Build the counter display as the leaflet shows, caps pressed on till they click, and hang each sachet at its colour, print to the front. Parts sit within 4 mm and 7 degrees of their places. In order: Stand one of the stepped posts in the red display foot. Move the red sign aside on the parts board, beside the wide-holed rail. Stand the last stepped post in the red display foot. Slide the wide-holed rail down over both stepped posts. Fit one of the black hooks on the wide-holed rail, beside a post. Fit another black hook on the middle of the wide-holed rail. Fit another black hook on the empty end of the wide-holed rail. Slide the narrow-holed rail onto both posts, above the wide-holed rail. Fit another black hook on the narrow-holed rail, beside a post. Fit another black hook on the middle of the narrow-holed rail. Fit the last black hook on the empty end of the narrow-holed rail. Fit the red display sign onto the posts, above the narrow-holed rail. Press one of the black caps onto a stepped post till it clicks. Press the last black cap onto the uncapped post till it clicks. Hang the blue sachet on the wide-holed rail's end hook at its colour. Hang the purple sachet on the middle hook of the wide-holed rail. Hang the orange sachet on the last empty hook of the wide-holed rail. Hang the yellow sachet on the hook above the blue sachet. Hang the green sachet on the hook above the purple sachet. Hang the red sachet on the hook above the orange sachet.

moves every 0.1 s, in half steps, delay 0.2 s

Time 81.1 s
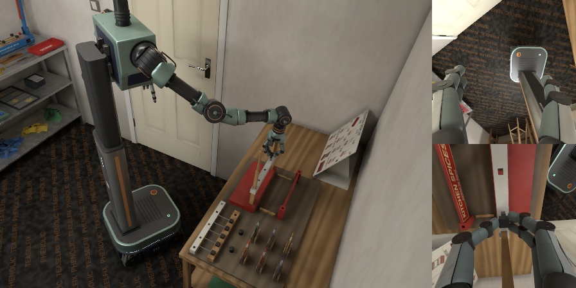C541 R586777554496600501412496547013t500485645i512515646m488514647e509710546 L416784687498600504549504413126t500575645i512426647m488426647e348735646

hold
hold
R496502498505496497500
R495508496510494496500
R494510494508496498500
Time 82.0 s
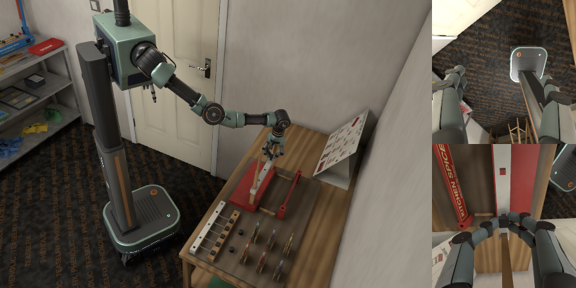C541 R586780553499600506410496544013t500485645i512515646m488514647e507711543 L416784687498600504549504413126t500575645i512426647m488426647e348735646

hold
hold
hold
R497506499
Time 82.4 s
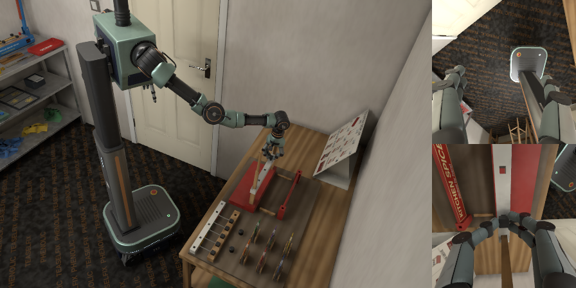C541 R586782553499600506410496544013t500485645i512515646m488514647e508711544 L416784687498600504549504413126t500575645i512426647m488426647e348735646

R497514502
R497514502
R498508501
R497502499
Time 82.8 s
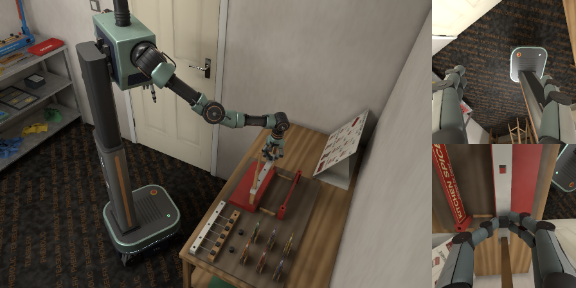C541 R585784553499600506410496544013t500485645i512515646m488514647e508711545 L416784687498600504549504413126t500575645i512426647m488426647e348735646

hold
hold
hold
Rt500507497i500495498m500493497
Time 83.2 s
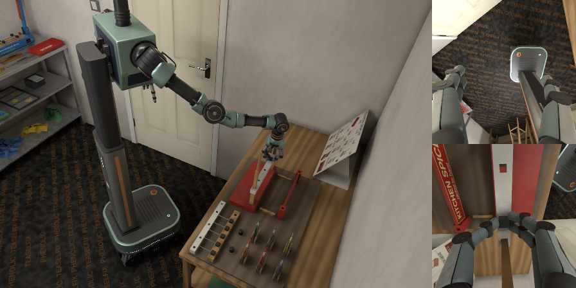C541 R586785553499600506410496544013t500484645i512514646m488514647e508711545 L416784687498600504549504413126t500575645i512426647m488426647e348735646

R497500499t500502499i500498499m500498499
Rt500499500i500501500m500501500
Rt500498500i500502500m500502500
Rt500497500i500504500m500504500
Rt500496500i500505500m500505500
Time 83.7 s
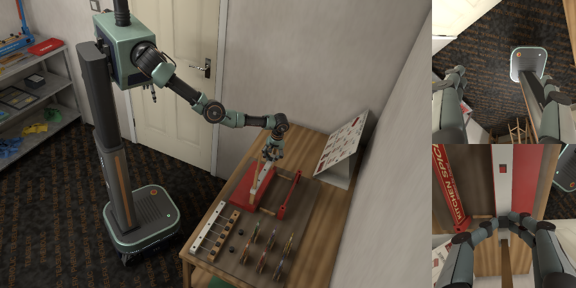C541 R586785553499600506410496544014t500483645i512515646m488515647e508710545 L416784687498600504549504413126t500575645i512426647m488426647e348735646

Rt500495500i500505501m500506500
hold
R497492502t500496501i500504501m500505500
R498474501t500496500i500505500
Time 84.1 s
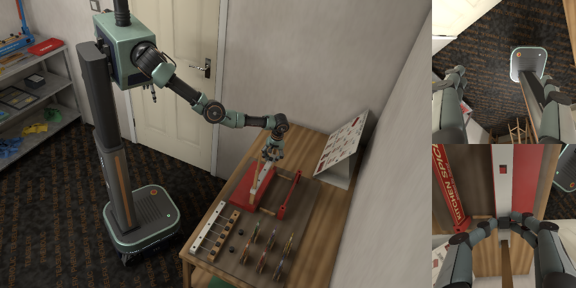C541 R586785553499600506410496544023t500479645i512519646m488519647e508711545 L416784687498600504549504413126t500575645i512426647m488426647e348735646

R497454499i500504500
R489446493501498497500t500498500m500502500
R476452484499494494500
R450476468494488494500
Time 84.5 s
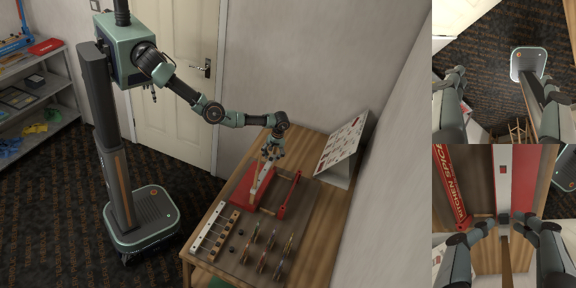C541 R586781553499600506410496544032t500475645i512524647m488524647e508711544 L416784687498600504549504413126t500575645i512426647m488426647e348735646

R422498454492482495500
R408516446493480500500
R404522444493484504500
R409526443493488507500
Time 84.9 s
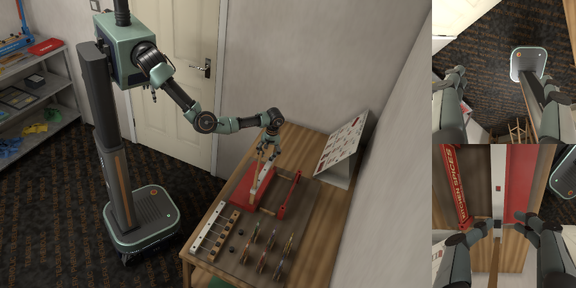C541 R579775548502600503408501538034t500474645i512525647m488525647e497715528 L416784687498600504549504413126t500575645i512426647m488426647e348735646

R409530439492490510500
R415532437493492511500
R415534430493496511500
R422532426493500511500
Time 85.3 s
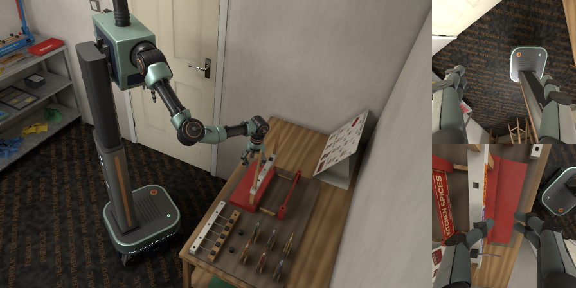C541 R558781535499600497404500527034t500474646i512525647m488525647e485711509 L416784687498600504549504413126t500575645i512426647m488426647e348735646

R429532422493502511500
R438532414493506511500
R447532406493510507500
R462532399494514501500
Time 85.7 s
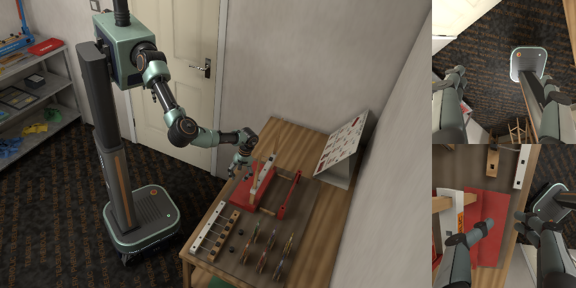C541 R541789519491599491404493526034t500474646i512525647m488525647e479700497 L416784687498600504549504413126t500575645i512426647m488426647e348735646

R476530400495518499500
R491528398494520494500
R503526405496520490500
R507526423496516490500
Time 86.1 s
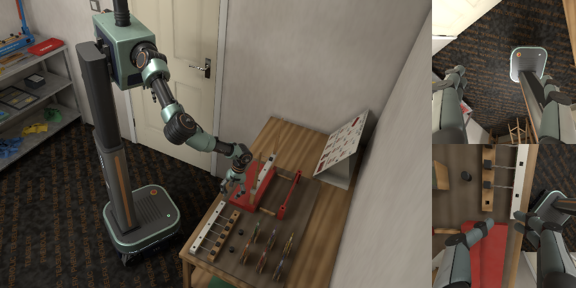C541 R533796498487598488407492536034t500474646i512525647m488525647e477693492 L416784687498600504549504413126t500575645i512426647m488426647e348735646

R507524451498510492500
R504520479498504497500
R500514493
R498508501
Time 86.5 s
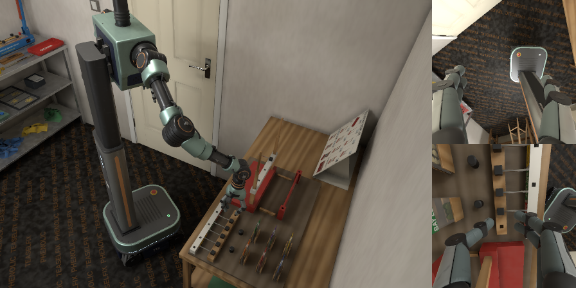C541 R534802482491599488411498546034t500474646i512525647m488525647e475697493 L416784686498600504549504413126t500575645i512426647m488426647e348735646

hold
hold
R498498501
hold
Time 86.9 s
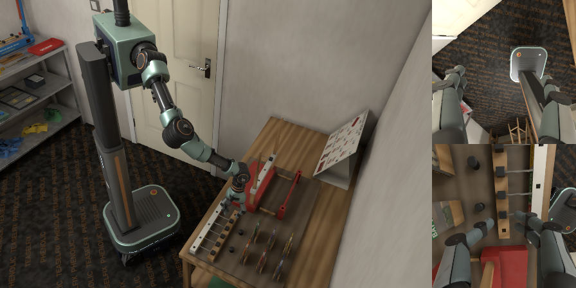C541 R535804481491599487412498547034t500474646i512525647m488525647e475700495 L416784687498600504549504413126t500575645i512426647m488426647e348735646

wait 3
R500520500499500498500
R503542501
R501550502
R499544503
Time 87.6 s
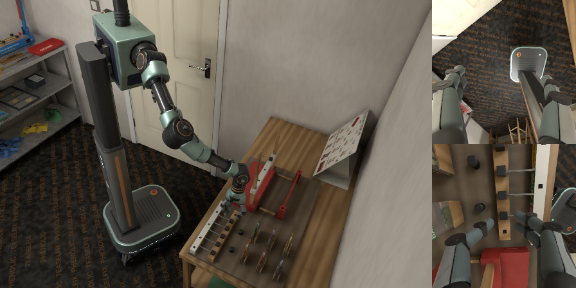C541 R535807481492599487411499547034t500474646i512525647m488525647e475702496 L416784687498600504549504413126t500575645i512426647m488426647e348735646

R497532502
R498518501
R498506501
hold
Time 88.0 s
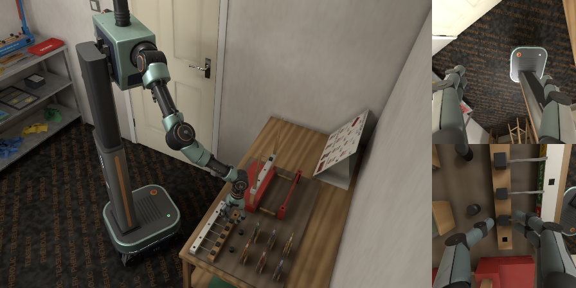C541 R535816481492599487412499547034t500474646i512525647m488525647e476712504 L416784687498600504549504413126t500575645i512426647m488426647e348735646

hold
hold
Rt500504500i500496500m500495500
Rt500505500i500495500m500494500
Rt500505500m500494500
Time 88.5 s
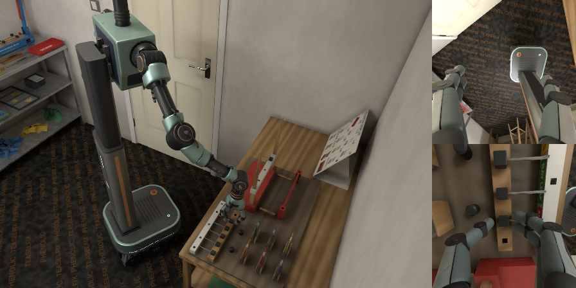C541 R535817481492599487411499547034t500474646i512525647m488525647e476713505 L416784687498600504549504413126t500575645i512426647m488426647e348735646

Rt500505500i500495500m500494499
Rt500505500i500495500m500494499
Rt500505500i500495500m500494500
Rt500505500i500495500m500495500
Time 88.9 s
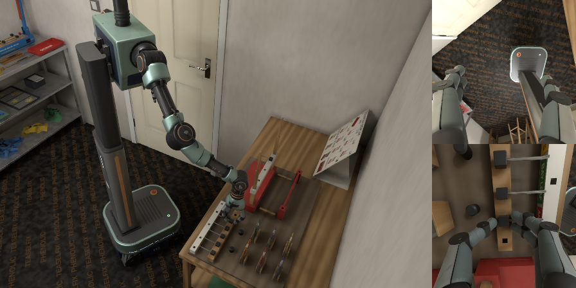C541 R535817481492599487411499547022t500480645i512519647m488518647e476713505 L416784687498600504549504413126t500575645i512426647m488426647e348735646

Rt500505500i500495500m500501500
Rt500501499i500499499m500498499
Rt500505498i500497498m500495498
Rt500508496i500493497m500491497
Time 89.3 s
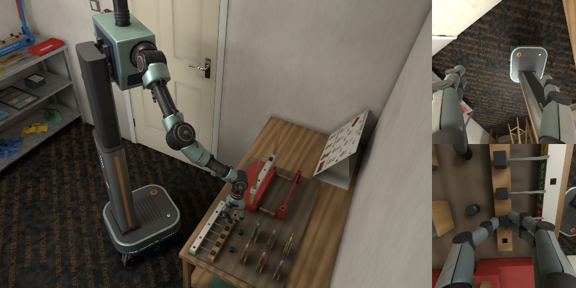C541 R535816481492599487411499546015t500484646i512516647m488516647e476713505 L416784687498600504549504413126t500575645i512426647m488426647e348735646

Rt500511496i500492497m500490497
R498494501t500510496
R499476498
R499456503i500492497m500490496
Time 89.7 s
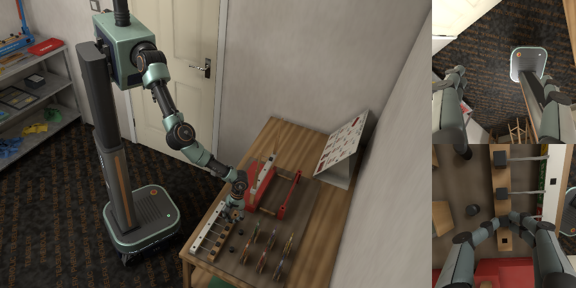C541 R535817481492599487411499546013t500485645i512515646m488515647e476713505 L416784687498600504549504413126t500575645i512426647m488426647e348735646

R495444519499496503500t500507497i500493498m500493497
R491442543499490505500t500508497i500492498m500492497
R487446571501484509500t500505498i500495498m500495498
R490450591500482512500t500506498
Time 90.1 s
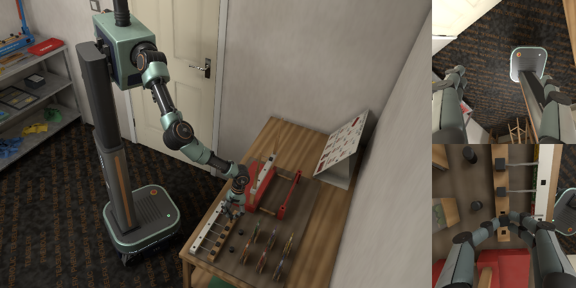C541 R535808484491599486411499545012t500485645i512515646m488514646e475707499 L416784687498600504549504413126t500575645i512426647m488426647e348735646

R500450599499484510500t500507498i500494498m500494498
R514448595497486507500t500508497i500493498m500493498
R529444590498490504500t500507497i500494498m500494498
R540446581498496501500t500506497i500495498m500495498
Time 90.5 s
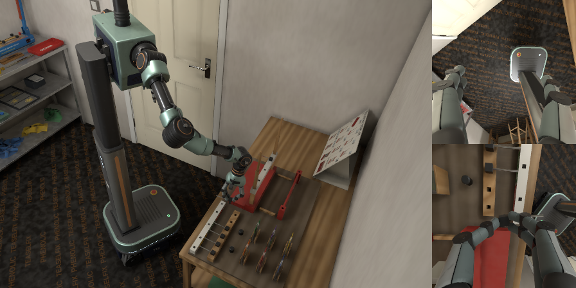C541 R534798502487598484406493534012t500485645i512515646m488514646e475700495 L416784687498600504549504413126t500575645i512426647m488426647e348735646

R553446575498500497500t500506498
R562448567500502493500
R571448562502506492500
R577452556502508492500
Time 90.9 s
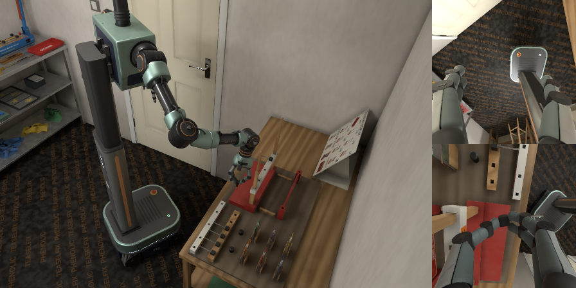C541 R544787518488598482405494531012t500485645i512515646m488514646e479705500 L416784687498600504549504413126t500575645i512426647m488426647e348735646

R582454550503512493500
R587456546503514493500
R588462540504516495500
R580474535506516499500t500508497i500494498
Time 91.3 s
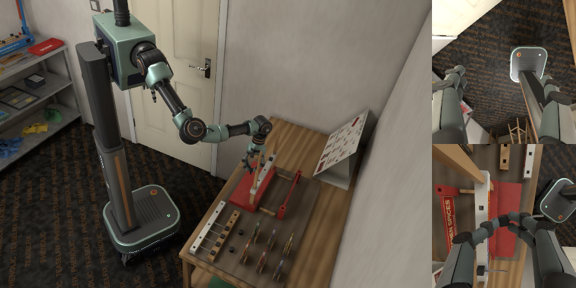C541 R561777529491598485407498538012t500485645i512515646m488514646e488713513 L416784687498600504549504413126t500575645i512426647m488426647e348735646

R560490525504512500500t500509497m500494498
R534506514502508499500t500510496i500493497m500493497
R512514504t500508497i500494498m500494498
R500512500t500506498i500495499m500495499
